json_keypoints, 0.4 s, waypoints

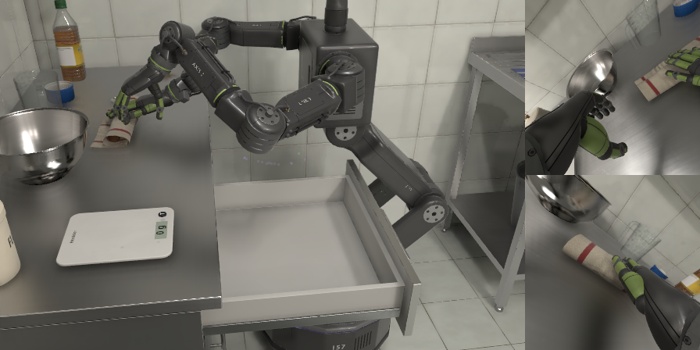R 591 22 897, 33 3 -94, 94 -4 33, 29, tips 55 104 74, 27 143 97, 4 153 102, -18 145 98, -39 123 86. L 553 233 1038, -1 0 -100, -100 1 1, 62, tips 15 -8 125, 21 -85 125, 4 -85 125, -13 -85 122, -28 -87 109. Base. Camera 379 1450 1572, -9 -86 -51, -99 10 -1
{"right": {"points": [550.8, 18.6, 1010.0, 567.5, 23.3, 888.8, 613.8, 21.4, 905.0], "thumb": [55.0, 103.9, 74.3], "index": [26.6, 143.0, 96.7], "middle": [4.5, 153.1, 102.1], "ring": [-17.8, 145.0, 97.6], "little": [-39.3, 122.7, 85.7]}, "left": {"points": [554.3, 232.8, 1158.2, 512.3, 233.8, 1038.5, 594.5, 233.0, 1037.9], "thumb": [14.9, -8.1, 124.6], "index": [21.1, -85.3, 125.2], "middle": [4.2, -85.4, 125.4], "ring": [-12.7, -85.3, 121.7], "little": [-27.6, -87.5, 109.1]}, "base": [0.0, 0.0, 0.000]}

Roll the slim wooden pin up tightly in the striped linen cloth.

{"right": {"points": [550.9, 18.8, 1006.0, 566.0, 23.4, 884.5, 613.2, 21.6, 900.5], "thumb": [55.7, 104.1, 74.5], "index": [26.6, 143.0, 97.7], "middle": [4.6, 153.6, 101.5], "ring": [-17.8, 144.8, 98.0], "little": [-40.8, 122.3, 83.8]}, "left": {"points": [554.6, 232.5, 1158.0, 512.8, 233.5, 1038.3, 594.6, 232.6, 1037.7], "thumb": [15.0, -8.2, 124.6], "index": [21.0, -84.9, 125.8], "middle": [4.3, -85.5, 124.8], "ring": [-12.7, -85.5, 121.8], "little": [-27.6, -87.7, 109.0]}, "base": [0.1, 0.0, 0.000]}
